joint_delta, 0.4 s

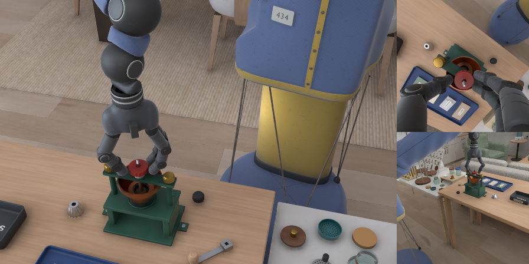R joints 125 35 -118 107 -75 25 29, 742 -190 193, 0 1 -100, -64 76 0, 43, tips 0 -33 176, 15 33 178, -15 32 178. Torso joints 525. Camera 1332 227 925, -68 -31 -67, -41 91 0

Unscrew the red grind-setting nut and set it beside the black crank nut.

R476510537499468487940501t500500500i500500500m500500500
